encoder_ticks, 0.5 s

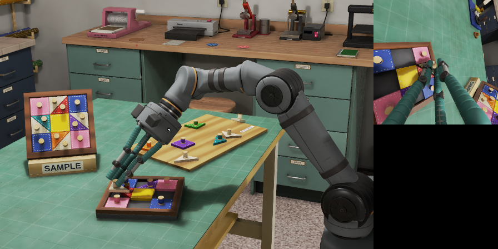R joints -75 85 31 71 26 73 -10, 638 253 66, 44 58 -69, 41 55 73, 16. Torso joints 537. Camera 7 1317 641, 36 -87 -34, -93 -38 -2
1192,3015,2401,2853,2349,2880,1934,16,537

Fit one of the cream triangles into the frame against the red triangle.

1170,3036,2416,2879,2379,2844,1911,0,537
